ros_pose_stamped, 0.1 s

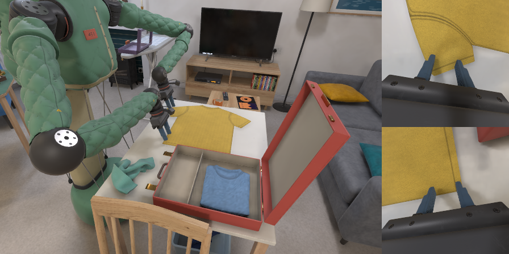R 524 -120 32, 34 -1 -94, -1 -100 0, 44. L 461 162 31, 34 -1 -94, -1 -100 0, 44. Base. Camera 815 -924 668, -17 81 -57, 97 23 3
right_pose: {position: {x: 0.5243, y: -0.1196, z: 0.0316}, orientation: {x: 0.985, y: -0.004, z: 0.172, w: 0.003}}
right_gripper: {position: 0.0445}
left_pose: {position: {x: 0.4605, y: 0.1616, z: 0.0308}, orientation: {x: 0.985, y: -0.004, z: 0.173, w: 0.002}}
left_gripper: {position: 0.0444}
base: {forward: 0.0000, left: 0.0000, turn_left: 0.000}

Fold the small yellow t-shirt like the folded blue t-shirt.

right_pose: {position: {x: 0.5253, y: -0.1192, z: 0.0234}, orientation: {x: 0.985, y: -0.004, z: 0.172, w: 0.003}}
left_pose: {position: {x: 0.4617, y: 0.1630, z: 0.0226}, orientation: {x: 0.985, y: -0.004, z: 0.173, w: 0.002}}
base: {forward: -0.0002, left: -0.0001, turn_left: 0.000}
